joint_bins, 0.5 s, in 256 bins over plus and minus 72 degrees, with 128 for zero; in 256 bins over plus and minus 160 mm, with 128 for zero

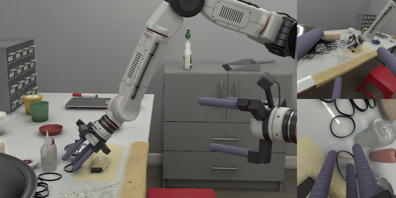R joints 115 9 -11 91 -20 26 100, 758 -420 28, 69 -15 -71, 69 -16 71, 37. L joints 124 67 35 123 61 -30 59, 574 107 298, 42 -90 -7, -84 -42 34, 116. Torso joints 767. Camera 1077 820 544, -42 -88 -24, -90 43 0

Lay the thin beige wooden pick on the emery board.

126 128 128 126 128 128 128 82 128 128 128 128 128 128 128 255 128
